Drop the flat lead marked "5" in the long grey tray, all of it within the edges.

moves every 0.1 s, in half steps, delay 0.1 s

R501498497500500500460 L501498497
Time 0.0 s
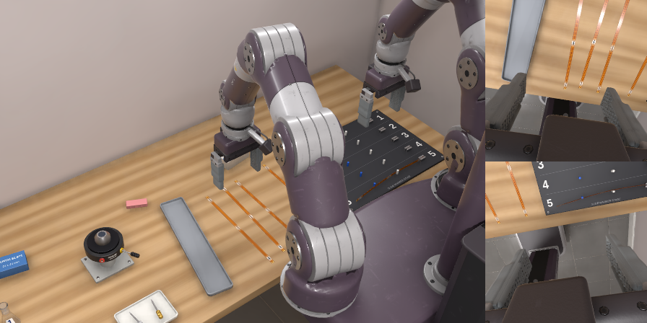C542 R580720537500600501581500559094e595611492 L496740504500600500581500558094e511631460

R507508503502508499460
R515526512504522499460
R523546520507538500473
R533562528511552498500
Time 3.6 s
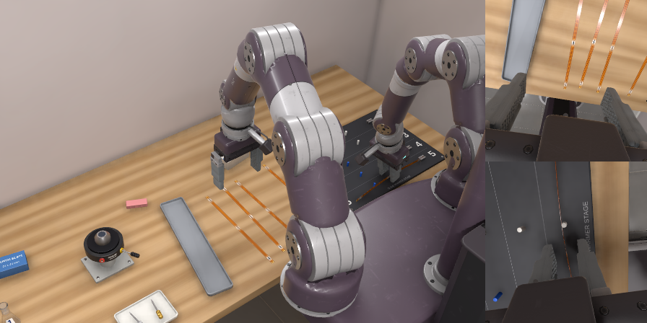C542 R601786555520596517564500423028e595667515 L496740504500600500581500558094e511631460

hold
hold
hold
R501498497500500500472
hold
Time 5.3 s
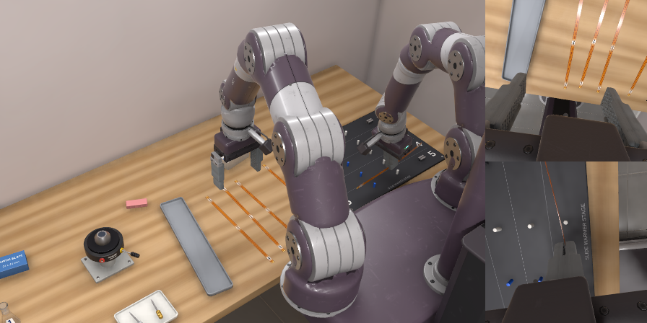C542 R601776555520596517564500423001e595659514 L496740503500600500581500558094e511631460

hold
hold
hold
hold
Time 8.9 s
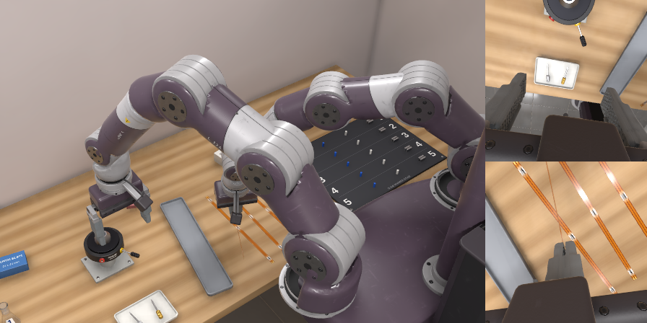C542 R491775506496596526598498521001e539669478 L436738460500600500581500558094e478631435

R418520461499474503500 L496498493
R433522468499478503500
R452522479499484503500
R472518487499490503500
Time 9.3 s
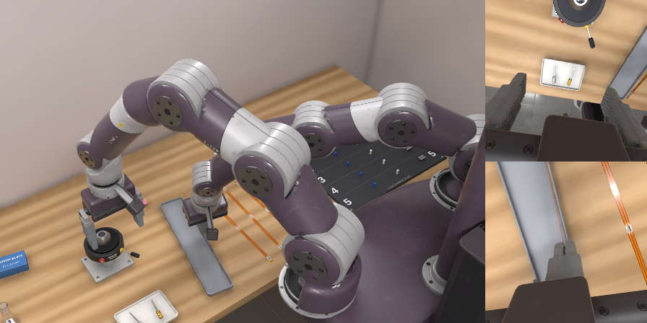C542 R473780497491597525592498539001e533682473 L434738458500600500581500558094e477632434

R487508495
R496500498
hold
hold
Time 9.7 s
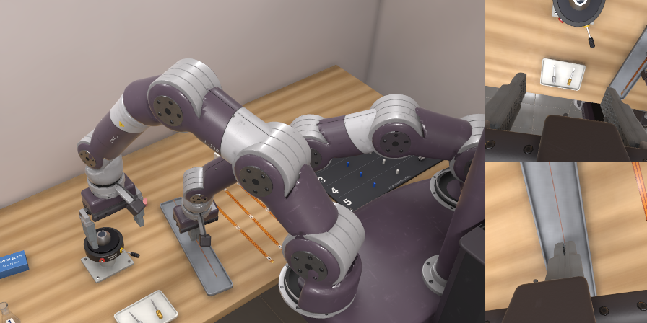C542 R469782496490597524590499543001e532687472 L434738458500600500581500558094e477632434

R503498501500498500500
hold
L504496499
L504494499
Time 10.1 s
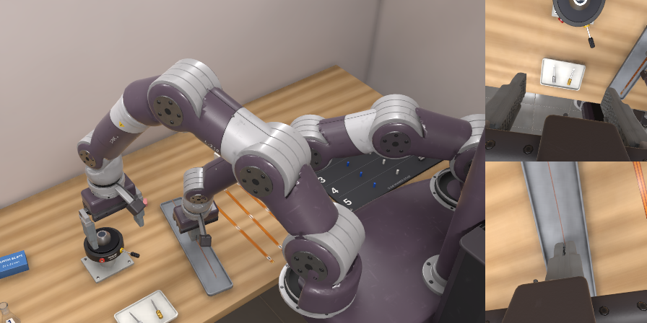C542 R469783496489597524590499544001e532688472 L434738458500600500581500558094e477632434

hold
hold
hold
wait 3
R504510492
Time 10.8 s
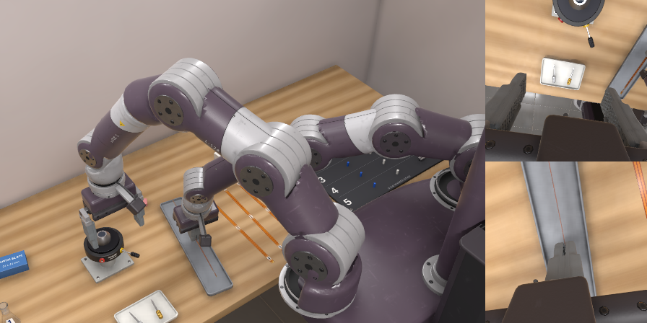C542 R469783496489597524590499544001e532688472 L434737458500600500581500558094e477632434

R505520487499500503500
R504518488
R503512493
hold
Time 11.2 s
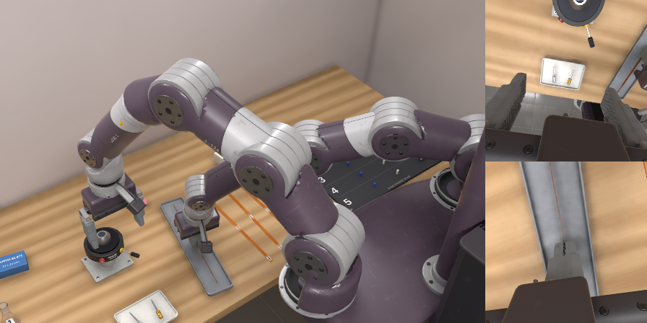C542 R469786494489596524590500544001e532690471 L434737458500600500581500558094e477632434

hold
hold
hold
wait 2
R506498501
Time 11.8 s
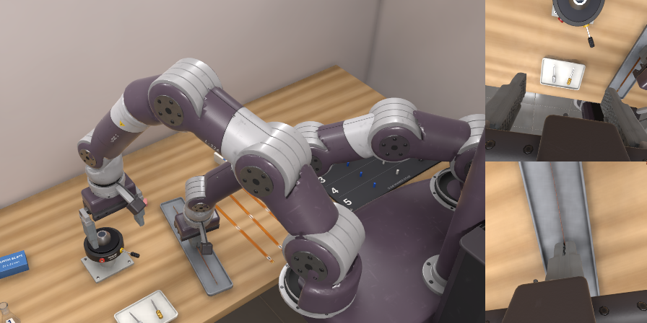C542 R469787494488596524590500544001e532691471 L434737458500600500581500558094e477632434

R507498500
hold
hold
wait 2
R503496501500500500521
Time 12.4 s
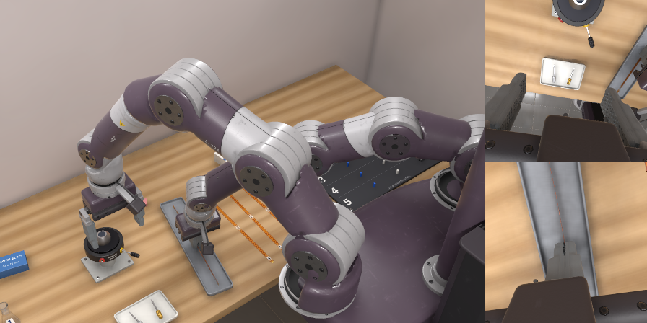C542 R470787494488596524590500544001e532690471 L434737458500600500581500558094e477632434

hold
hold
hold
R503492498
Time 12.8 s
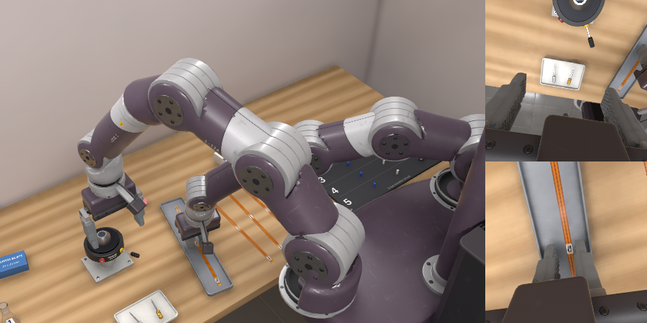C542 R470787494488596524590500544022e532690471 L434737458500600500581500558094e477632434

R504478495
R507460493
R508440490
R509428489
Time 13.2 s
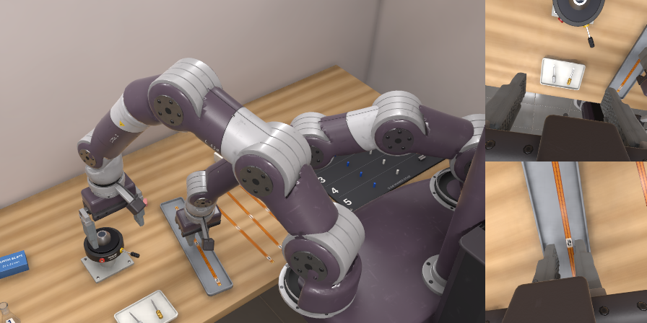C542 R470781493488596524590500544022e532685470 L434737458500600500581500558094e477632434

R509424489
R508432490
R506446491
R507468496
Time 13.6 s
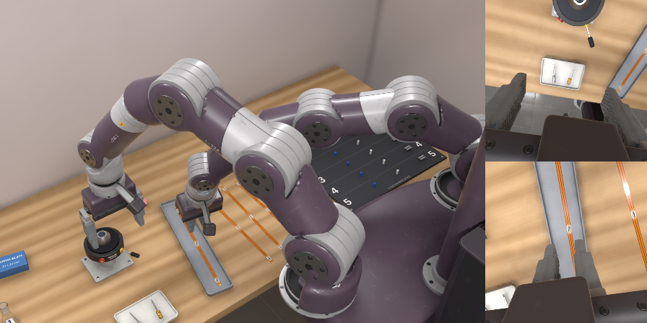C542 R471766490488596524590501544022e534670469 L434737458500600500581500558094e477632434

hold
hold
hold
hold
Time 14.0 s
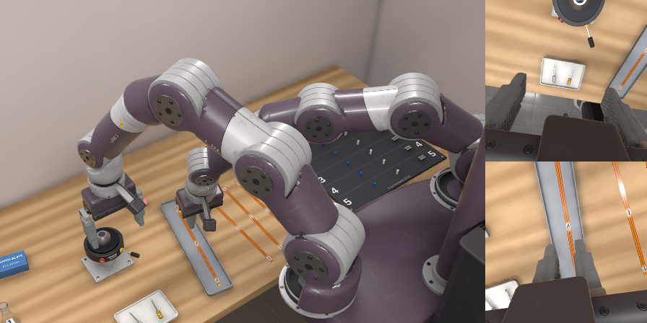C542 R472764490488596524590500544022e534667469 L434737458500600500581500558094e477632434

hold
hold
hold
hold
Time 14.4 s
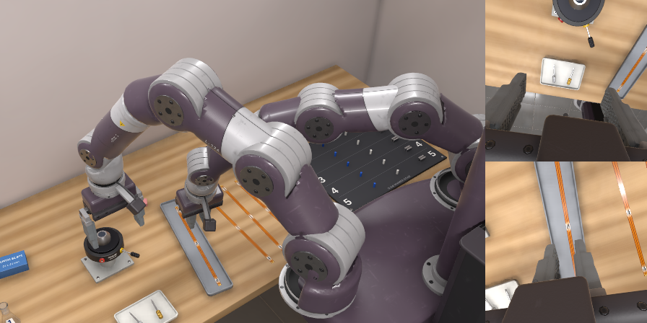C542 R472764490488596524590500544022e534667469 L434737458500600500581500558094e477632434

hold
hold
hold
hold
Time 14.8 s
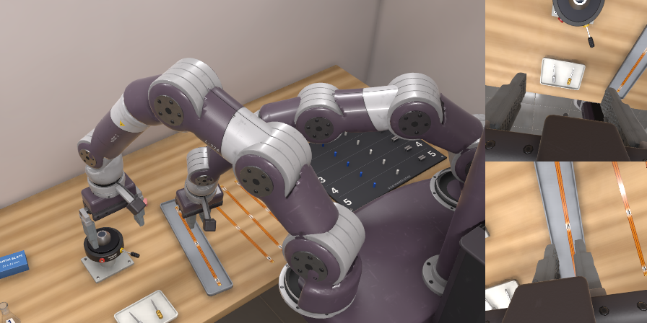C542 R472764490488596524590500544022e534667469 L434737458500600500581500558094e477632434

done
